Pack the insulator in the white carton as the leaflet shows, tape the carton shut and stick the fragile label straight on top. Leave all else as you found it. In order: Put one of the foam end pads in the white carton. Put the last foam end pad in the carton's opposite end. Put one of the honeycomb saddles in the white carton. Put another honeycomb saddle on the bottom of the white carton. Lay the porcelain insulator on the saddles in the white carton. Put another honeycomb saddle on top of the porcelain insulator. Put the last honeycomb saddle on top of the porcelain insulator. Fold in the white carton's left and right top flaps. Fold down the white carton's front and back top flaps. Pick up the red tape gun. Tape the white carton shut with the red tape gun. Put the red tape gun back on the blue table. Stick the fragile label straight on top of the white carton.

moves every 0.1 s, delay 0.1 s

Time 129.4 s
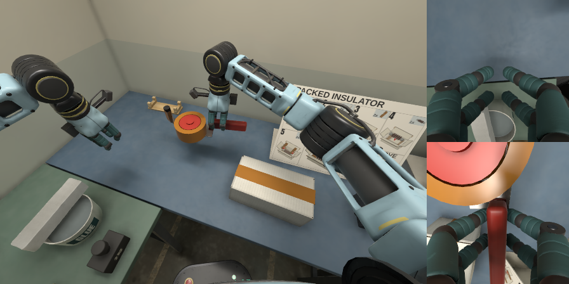C550 R504605361500600499518501598015t519484631i519515630m481515630r481484630e561567311 L421598336498598518589510455010t519514631i519487631m481487631r481513631e378553263 E494550

B509498504
hold
hold
R501508500500500502500 B500500500
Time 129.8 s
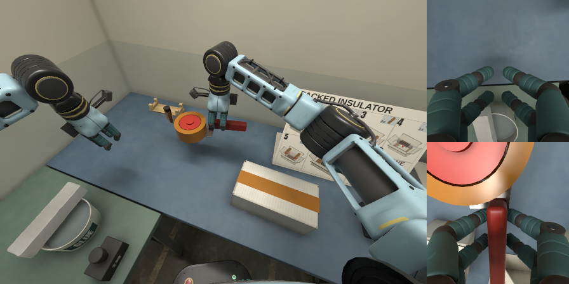C550 R504605361500600499518501598015t519484631i519515630m481515630r481484630e562567312 L421597336498598518589510455010t519514631i519487631m481487631r481513631e378553264 E494550

R501522504498500503500
R501539507497499504500
R501549507497499504500
R502553504498499504500
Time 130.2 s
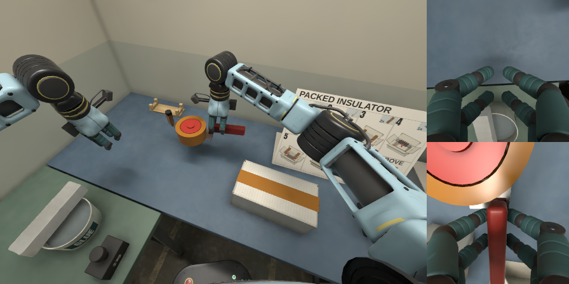C550 R504613363498600497518503598015t519484631i519515630m481515630r481484630e561569312 L421598337498598518589510455010t519514631i519487631m481487631r481513631e378553265 E494550

R502554502
R501550500
R501544500
R501534499
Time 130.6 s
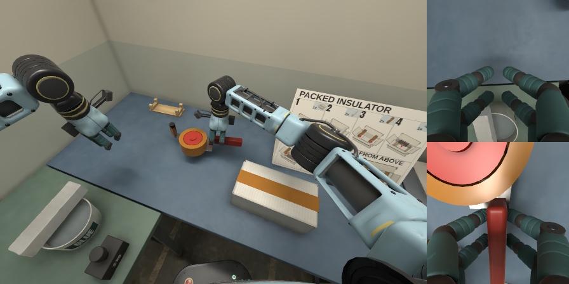C550 R504633364496600495517505598015t519484631i519515630m481515630r481484630e558578310 L421597337498598518589510455010t519514631i519487631m481487631r481513631e378553265 E494550

R502524499
R501518498
R501515499501500501500t500522489i501468480m501468481r501534480
R501510499t500508497i500488495m500488495r500513495
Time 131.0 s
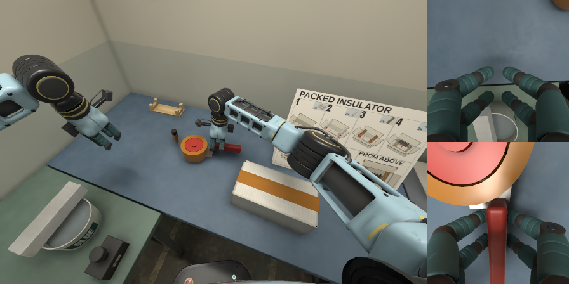C550 R504641364496600496517505598015t519484631i519515630m481515630r481484630e557581309 L421597337498598518589510455010t519514631i519487631m481487631r481513631e378553265 E494550

Rt500499500i500501500m500501500r500499500
R501500498500500501500t500497500i500503500m500503500r500497500
Rt500495500i500505500m500505500r500495500
R501500499t500491500i500509500m500509500r500491500
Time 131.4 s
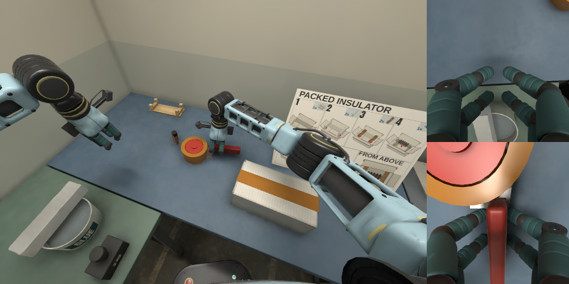C550 R504642364496600496517505598022t519481631i519519631m481518630r481481631e557581309 L421598337498598518589510455010t519514631i519487631m481487631r481513631e378553265 E494550

Rt500493500m500509500
Rm500506501r500496501
hold
hold
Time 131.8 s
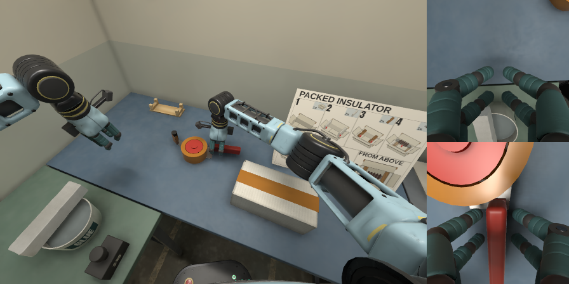C550 R504643364496600496517505598036t519474631i519526631m481527631r481474631e557581309 L421598337498598518589510455010t519514631i519487631m481487631r481513631e378553265 E494550

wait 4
R501497499
R501489499
R501478499e504489504
R501465498
R501456498
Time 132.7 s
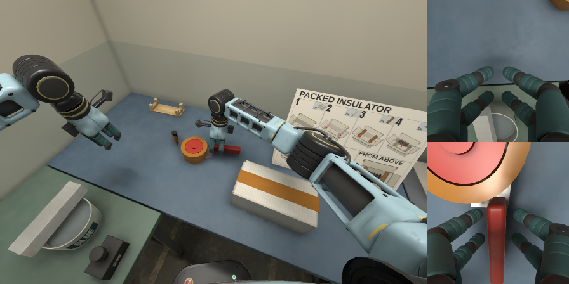C550 R504638364496600496517505598036t519474631i519526631m481527631r481474631e558579310 L421598337498598518589510455010t519514631i519487631m481487631r481513631e378553265 E494550

R502447498
R504441498t500505500i500496501m500495500r500506500
R515442494503499500500
R529448489506498499500t500505500i500496500m500495500
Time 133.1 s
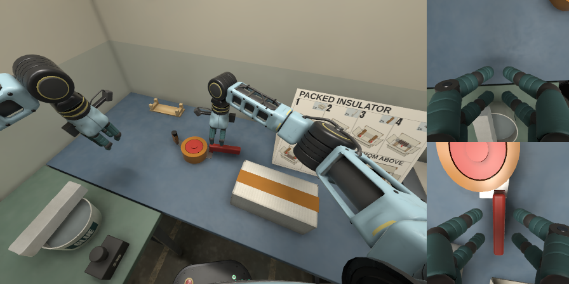C550 R505624364496600496517504598035t519474631i519526631m481526631r481475632e560574311 L421598337498598518589510455010t519514631i519487631m481487631r481513631e378553265 E494550

R547463482510496499500t500504500i500495500m500495500
R561479477513495499500t500506498i500490497m500491497r500510497e571502481
R569490474515495499500t500502500i500497500m500498500r500501500e578503471
R572495473515495499500i500499500e578500462
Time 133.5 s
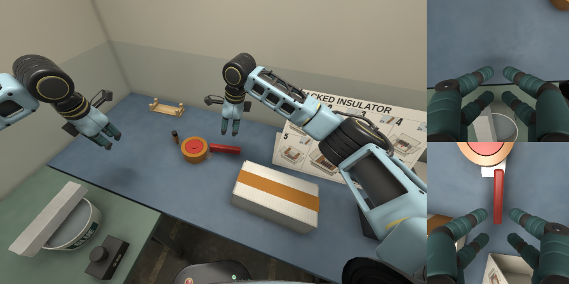C550 R520609359496600509513491599020t519482630i519518630m481518630r481483631e584573306 L421598337498598518589510455010t519514631i519487631m481487631r481513631e378553265 E494550

R572497472515495498500e575495454
R572498472515495498500
R572498472516494498500r500499500
R573497472516494498500
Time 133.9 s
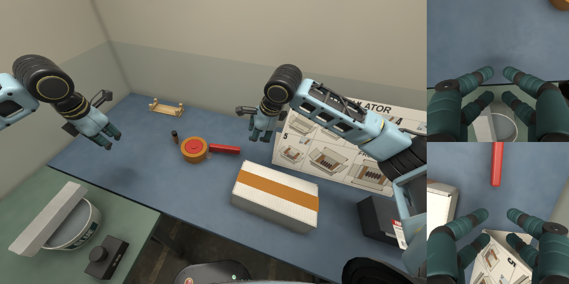C550 R543608351497596527507473596021t519481631i519519631m481519631r481481631e608570289 L421597337498598518589510455010t519514631i519487631m481487631r481513631e378553265 E494550

R573497472516494498500
R572497472515495498500
R571497473515495498500
R570496473516495498500
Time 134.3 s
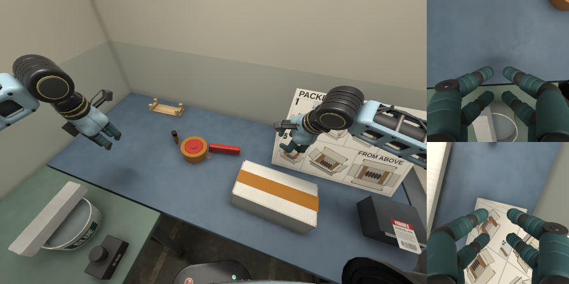C550 R567607343496589545500455589021t519481631i519519631m481519631r481481631e624555260 L421597337498598518589510455010t519514631i519487631m481487631r481513631e378553265 E494550

R568496474516495499500e499438413
R563495476515495499500e489450426
R552496480512496499500
R540496485509497499500
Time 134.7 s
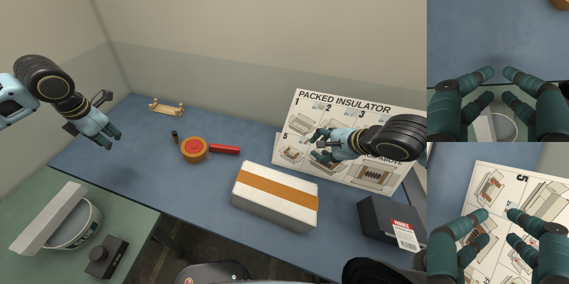C550 R589606335494580560494440580021t519481631i519519631m481519631r481481631e622537234 L421597337498598518589510455010t519514631i519487631m481487631r481513631e378554266 E494550

R524498491
hold
hold
hold
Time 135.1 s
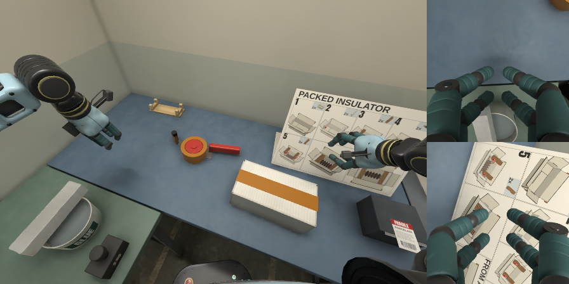C550 R597605332493576564492436576021t519481631i519519631m481519631r481481631e620534229 L421598337498598518589510455010t519514631i519487631m481487631r481513631e378554266 E494550

R500499499
hold
B499500496
B496501485
B492502470
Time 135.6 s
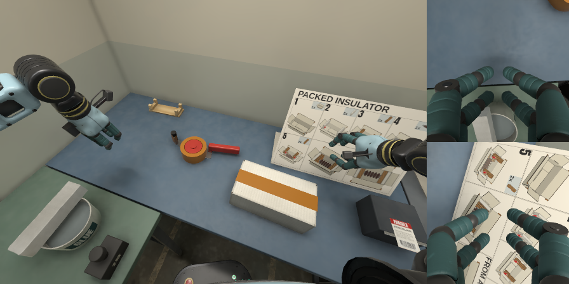C550 R597605332494577564492436576021t519481631i519519631m481519631r481481631e620534228 L421598337498598518589510455010t519514631i519487631m481487631r481513631e378553265 E494550

B488504455
B485505442
B483505434
B482505430
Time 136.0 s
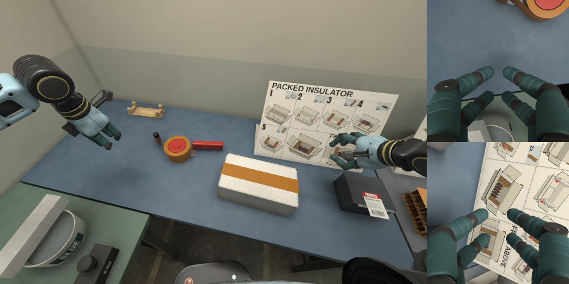C550 R597605332494577564492436576021t519481631i519519631m481519631r481481631e620534229 L421597337498598518589510455010t519514631i519487631m481487631r481513631e378553266 E494550

B482506430
B483506434
B485504442
B488503454
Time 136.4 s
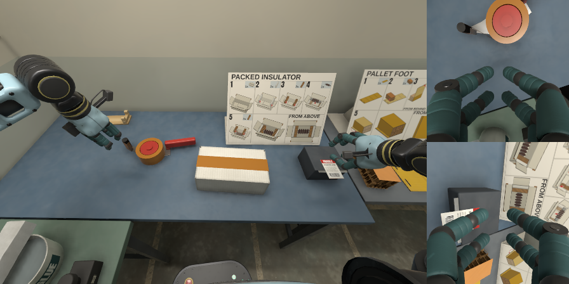C550 R597605332493576564492436576021t519481631i519519631m481519631r481481631e620534229 L421597338498598518589510455010t519514631i519487631m481487631r481513631e378554266 E494550

B492502468
B496501484
hold
hold
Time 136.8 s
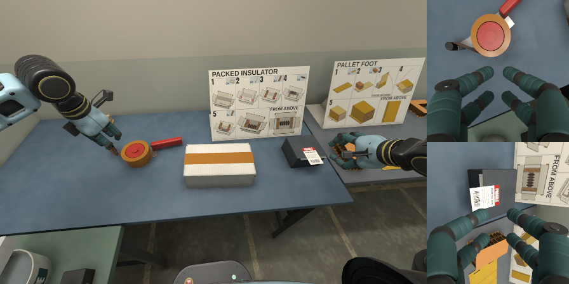C550 R597605332493576564492436576021t519481631i519519631m481519631r481481631e620534229 L421597338498598518589510455010t519514631i519487631m481487631r481513631e378554266 E494550

hold
hold
hold
hold
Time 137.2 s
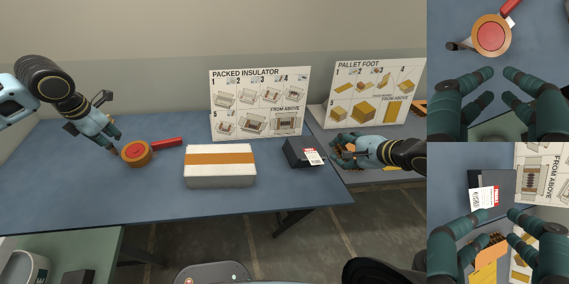C550 R597605332494577564492436576021t519481631i519519631m481519631r481481631e620534229 L421597337498598518589510455010t519514631i519487631m481487631r481513631e378554266 E494550

hold
R498507492
R496516486500499500500
R495531487
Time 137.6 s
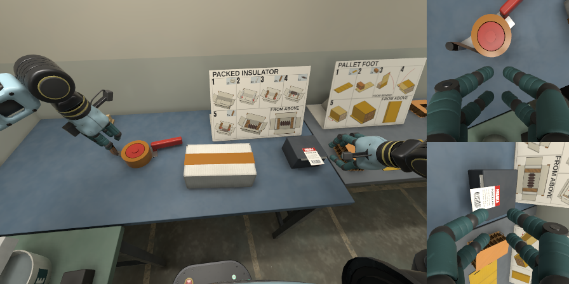C550 R597607331494577564492436576021t519481631i519519631m481519631r481481631e620534229 L421598337498598518589510455010t519514631i519487631m481487631r481513631e378554266 E494550

R496543494500498500500
R498545500
R499539503
R499524502
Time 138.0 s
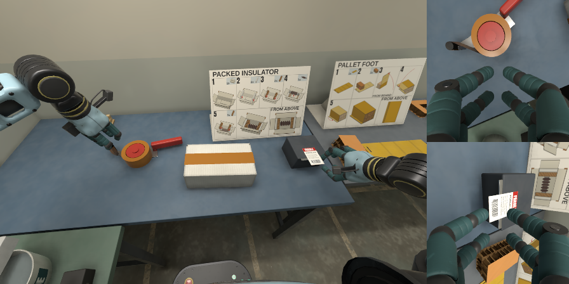C550 R595621330492576564491436576021t519481631i519519631m481519631r481481631e622540233 L421598337498598518589510455010t519514631i519487631m481487631r481513631e378554266 E494550

R498511500
R499503498
hold
hold
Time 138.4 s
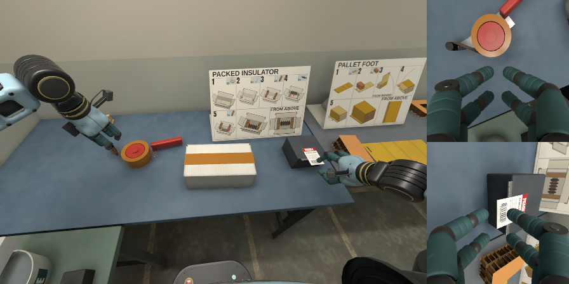C550 R595624330492577564491436576021t519481631i519519631m481519631r481481631e623541234 L421597337498598518589510455010t519514631i519487631m481487631r481513631e378554266 E494550

hold
hold
hold
R501500500
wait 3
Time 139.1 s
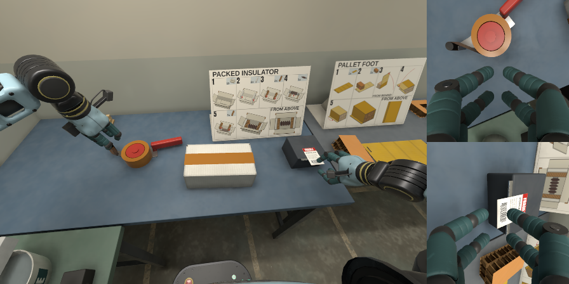C550 R596624330492577564491436576021t519481631i519519631m481519631r481481631e623541235 L421598337498598518589510455010t519514631i519487631m481487631r481513631e378554266 E494550

R500499499
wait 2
R498505504500501500500 L511501502500498500500
R497510509 L523502507499495499500
R496514513500502500500 L542504513498492499500
R496514515500502500500 L556505518497489498500
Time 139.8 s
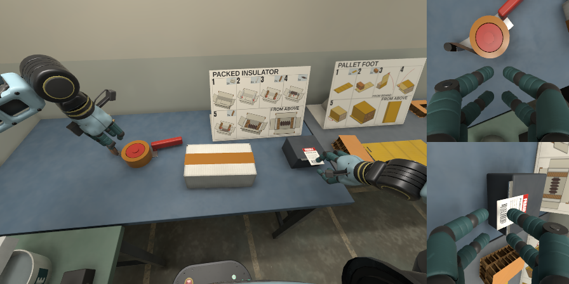C550 R595626332493577564491436576021t519481631i519519631m481519631r481481631e624544238 L426598339498599517590509458010t519514631i519487631m481487631r481513631e381554272 E494550

R496510515500502500500 L568507521497487498500
R497505514 L573507523497486497500e548501553
R497501512 L576507523497485497500e555500550
R498498511 L576507523498485497500e561500546
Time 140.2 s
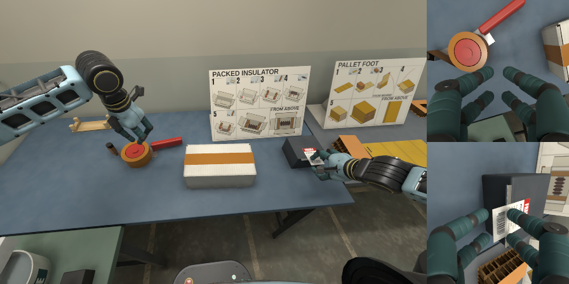C550 R594630337494577564493436577021t519481631i519519631m481519631r481481631e625548243 L447600346498599512596506471010t519514631i519487631m481487631r481513631e396554288 E494550

R498494507 L576507523498485498500e565501540
R499489504 L576508523498485498500e570501535
R499486501 L574507522498485497500e573501528
R499485499t500505500i500496500m500495500r500505500 L569507521498486497500e573501520
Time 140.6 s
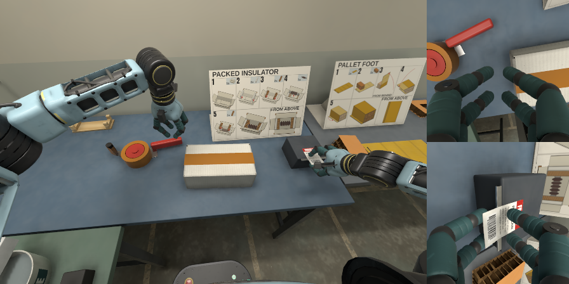C550 R594628340494577564493436576021t519481631i519519631m481519631r481481631e625548243 L473603353498600508599503488010t519514631i519487631m481487631r481513631e419555300 E494550

R499490497 L556505517499489497500
R499495496t500505500i500495500m500495500r500505500 L542504512499492498500
R499500496t500505500i500495500m500495500r500505500 L524502507500495499500
R499502495t500505500i500496500m500495500r500505500
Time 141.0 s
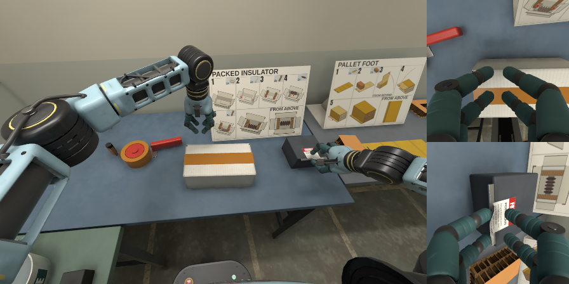C550 R593625339494577564493436576012t519486631i519515631m481514631r481486631e624547242 L491605359499600505600501500010t519514631i519487631m481487631r481513631e437555303 E494550

R499502495t500505500i500495500m500495500r500505500
R499502495t500505500i500495500m500495500r500505500
R500502496t500505500m500495500r500505500 L499499499
Rt500505500i500495500m500495500r500505500
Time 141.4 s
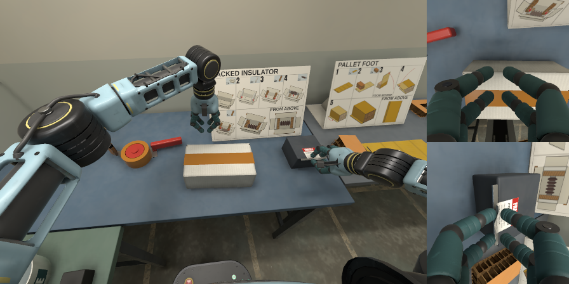C550 R593626338494577564493436576003t519491631i519510631m481510631r481490631e624547241 L493605360500600505600500502010t519514631i519487631m481487631r481513631e438555303 E494550

Ri500495500m500496500r500504500
R500499498t500502498i500497498m500496498r500504498
R500493498t500505497i500492496m500491496r500508496
R499485498t500508495i500488493m500487493r500513493
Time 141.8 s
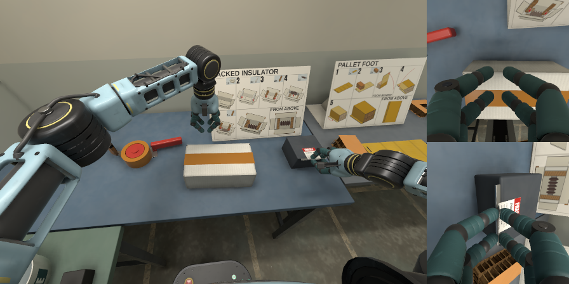C550 R594626338494577564493436576000t519494632i519508632m481507632r481493632e625547241 L493605360500600505600500502010t519514631i519487631m481487631r481513631e438555303 E494550

R498479497
R496476496
R491474497i500489495
R482472498501500500500
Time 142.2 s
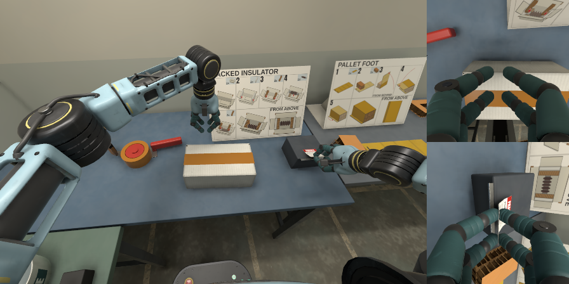C550 R593620337494577564493436576000t519495630i519507630m481506631r481494631e624544238 L493605360500600505600500502010t519514631i519487631m481487631r481513631e438555303 E494550

R469465501502501500500t500507497
R455460504503501500500
R443461512503501500500
R436467520503501500500
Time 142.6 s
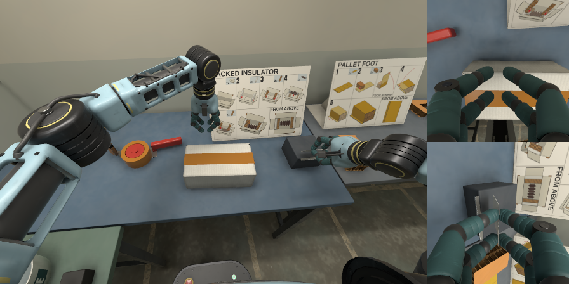C550 R583608338495576565494434575000t519495630i519507630m481506631r481494631e624546241 L493605360500600505600500502010t519514631i519487631m481487631r481513631e438555303 E494550

R431478524503502500500
R427487523504502500500
R423493517504502501500e477541582
R421496510504501501500e466537580
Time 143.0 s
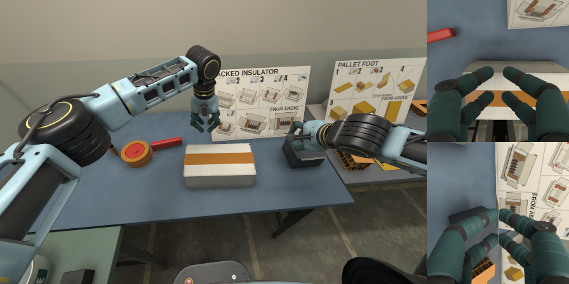C550 R560602346496574568495432574000t519495630i519507630m481506631r481494631e622559266 L493605360500600505600500502010t519514631i519487631m481487631r481513631e438555303 E494550

R420497500504501500500e457533576
R420499492504501500500e448530571
R419499486504501500500e440529565
R420500483504501501500e432525558
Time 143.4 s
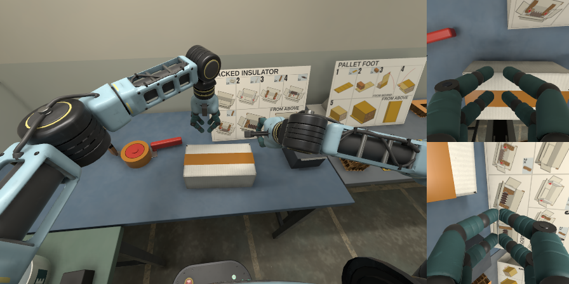C550 R534601347497571570497429571000t519495630i519507630m481506631r481494631e606569290 L493605359500600505600500502010t519514631i519487631m481487631r481513631e438555303 E494550

R424503483504501501500e429522548
R431507483503501500500e431519537
R449514487503501500500e449515523
R469520491
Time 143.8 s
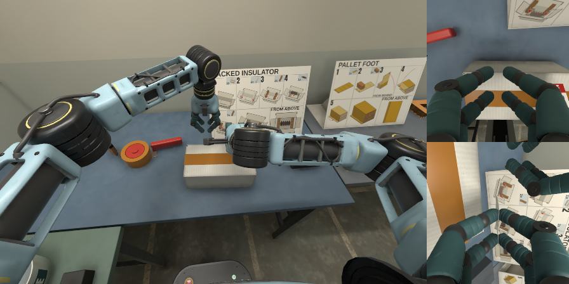C550 R510603342499568573498427568000t519495630i519507630m481506631r481494631e585576304 L493605359500600505600500502010t519514631i519487631m481487631r481513631e439555303 E494550

R486517495
hold
hold
hold
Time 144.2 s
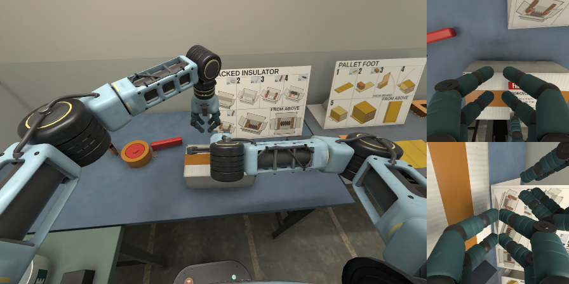C550 R505608341499567574498426567000t519495630i519507630m481506631r481494631e581578305 L493605359500600505600500502010t519514631i519487631m481487631r481513631e439555303 E494550

hold
R499500499
hold
L499500499
L498500499
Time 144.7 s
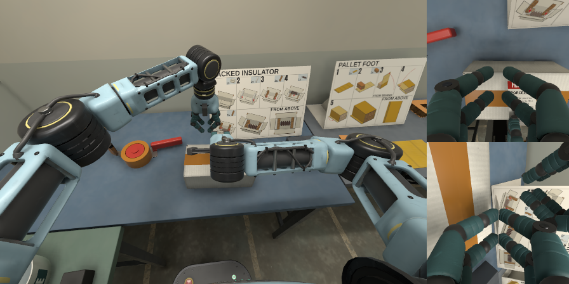C550 R505608341499567574498426567000t519495630i519507630m481506631r481494631e581578305 L493605359500600505600500502010t519514631i519487631m481487631r481513631e439555303 E494550

hold
hold
hold
hold
R500507497500499500500
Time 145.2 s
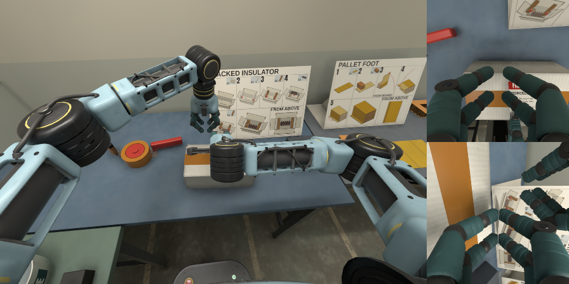C550 R505608341498567574498426567000t519495630i519507630m481506631r481494631e581578305 L493605360500600505600500502010t519514631i519487631m481487631r481513631e438555303 E494550

R501515494500498500500 L500500498
R501520489499497500500 L505504495
R501520486498498500500t500506498r500513494 L511509492499500500500
R501519483497499500500 L516512490
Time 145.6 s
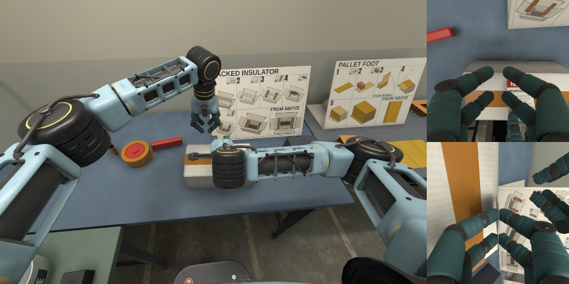C550 R505613338497568573497427568000t519495630i519507630m481506631r481494631e583581303 L494606359500600505600500502010t519514631i519487631m481487631r481513631e439555303 E494550

R500518483496500500500 L518514489499500499500
R500516485495500500500 L518515489499500499500
R499513488495500500500 L518515489498500499500
R499508492496500500500 L517515489
